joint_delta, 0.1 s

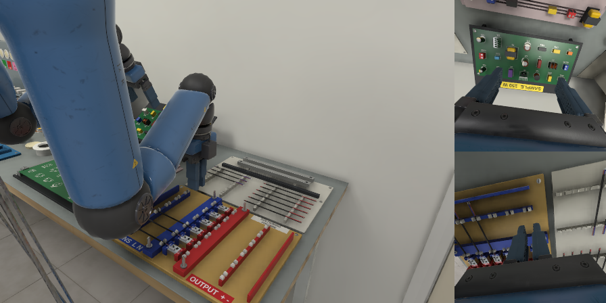R joints -19 3 110 0 -113 107, 421 -95 864, 0 0 -100, 100 4 0, 13. L joints 3 9 121 0 -100 -3, 551 239 985, 50 3 -87, -1 100 3, 94. Torso joints 692. Base. Camera -61 -505 1223, 76 51 -40, 58 -82 5

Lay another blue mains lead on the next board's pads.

R516571411499520484500 B500500500
